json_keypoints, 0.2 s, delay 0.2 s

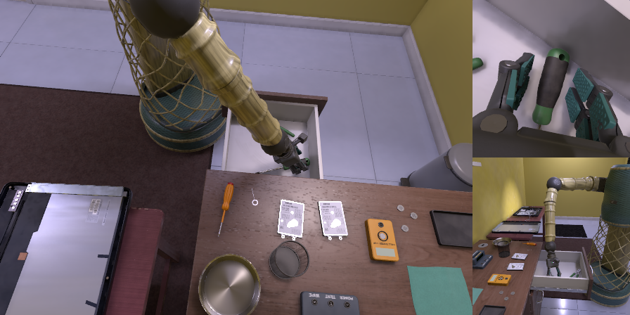R 824 -3 34, 24 49 -84, 90 -44 0, 56. Camera 987 -496 916, -32 33 -89, 65 76 4
{"arm": {"points": [794.9, -61.7, 134.2, 789.8, 13.7, 33.5, 858.3, -20.0, 33.8]}}

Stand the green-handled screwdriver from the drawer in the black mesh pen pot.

{"arm": {"points": [794.6, -62.2, 134.5, 806.6, 4.9, 33.8, 841.3, -12.2, 34.0]}}
